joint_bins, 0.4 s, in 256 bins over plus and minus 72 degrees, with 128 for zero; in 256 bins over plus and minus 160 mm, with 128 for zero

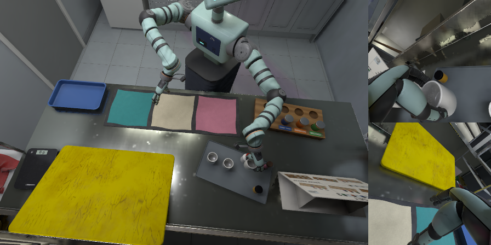R joints 117 28 -90 83 -130 86 -120, 558 62 194, 0 0 -100, 100 0 0, 81, tips 13 -10 103, 18 89 104, 3 90 105. L joints 41 79 -17 75 79 -110 106, 509 634 141, 0 0 -100, -28 -96 0, 47, tips 13 -6 104, 17 -65 105, 3 -66 105. Torso joints 228. Base. Camera 906 530 1055, -33 -29 -90, -68 73 1

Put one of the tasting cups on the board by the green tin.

128 128 128 128 128 128 128 255 128 128 128 128 128 128 128 128 128 79 155 153 152 143 148 129 102 128 128 128 128 128 128 128 128 128 128 128 128 128
